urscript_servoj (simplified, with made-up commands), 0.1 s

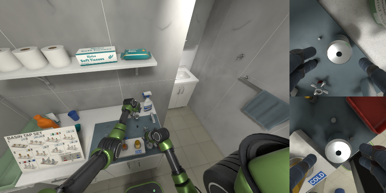R joints -12 -15 124 24 -77 142, 397 -114 1003, 0 -1 -100, -63 -78 1, 68, tips 0 -43 146, 12 42 147, -12 42 147. L joints -21 38 56 20 -60 148, 687 -49 1006, -2 1 -100, 67 -75 -2, 68, tips 0 43 145, 12 -42 147, -12 -42 146. Torso joints 781. Base. Camera 116 -18 1792, 71 -14 -69, -19 -98 0
right: servoj([-0.2066, -0.2618, 2.1662, 0.4147, -1.3513, 2.4819])
right: rq_move(118)
right: set_thumb([0.000, -0.043, 0.146])
right: set_index([0.012, 0.042, 0.147])
right: set_middle([-0.012, 0.042, 0.147])
left: servoj([-0.3708, 0.6573, 0.9737, 0.3422, -1.0389, 2.5882])
left: rq_move(117)
left: set_thumb([0.000, 0.043, 0.145])
left: set_index([0.012, -0.042, 0.147])
left: set_middle([-0.012, -0.042, 0.146])
set_torso([0.781])
set_base([0.000, 0.000, 0.0000])

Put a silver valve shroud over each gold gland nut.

right: servoj([-0.2061, -0.2619, 2.1667, 0.4155, -1.3517, 2.4819])
right: rq_move(117)
left: servoj([-0.3730, 0.6576, 0.9655, 0.3386, -1.0220, 2.5911])
left: set_thumb([0.000, 0.044, 0.145])
left: set_index([0.012, -0.042, 0.146])
left: set_middle([-0.012, -0.043, 0.146])
set_base([0.000, 0.000, -0.0004])
